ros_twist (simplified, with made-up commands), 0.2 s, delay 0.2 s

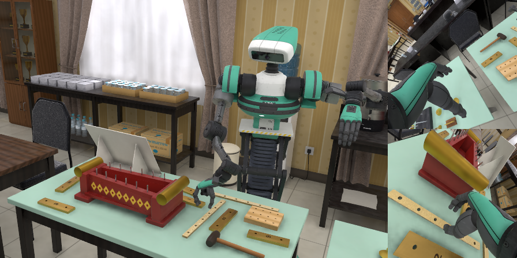R 518 -242 74, 2 0 -100, -30 -95 0, 41, tips 15 19 124, 24 75 125, 6 75 125, -10 40 66, -22 39 60. L 437 300 414, -1 0 -100, -97 24 1, 96, tips 15 12 123, 21 -106 124, 4 -106 125, -13 -107 122, -28 -104 102. Base. Camera 1902 -36 867, -94 -18 -30, -20 98 4

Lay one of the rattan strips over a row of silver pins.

right_twist: {linear: {x: -0.002, y: 0.000, z: -0.013}, angular: {x: 0.00, y: 0.00, z: 0.00}}
right_gripper: {position: 0.041}
right_thumb: {thumb_x: 0.000, thumb_y: 0.000, thumb_z: 0.000}
right_index: {index_x: 0.000, index_y: 0.000, index_z: 0.000}
right_middle: {middle_x: 0.000, middle_y: 0.000, middle_z: 0.000}
right_ring: {ring_x: 0.000, ring_y: 0.000, ring_z: 0.000}
right_little: {little_x: 0.000, little_y: 0.000, little_z: 0.000}
left_twist: {linear: {x: 0.000, y: 0.000, z: 0.000}, angular: {x: 0.00, y: 0.00, z: 0.00}}
left_gripper: {position: 0.096}
left_thumb: {thumb_x: 0.000, thumb_y: 0.000, thumb_z: 0.000}
left_index: {index_x: 0.000, index_y: 0.000, index_z: 0.000}
left_middle: {middle_x: 0.000, middle_y: 0.000, middle_z: 0.000}
left_ring: {ring_x: 0.000, ring_y: 0.000, ring_z: 0.000}
left_little: {little_x: 0.000, little_y: 0.000, little_z: 0.000}
cmd_vel: {linear: {x: 0.000, y: 0.000}, angular: {z: 0.00}}
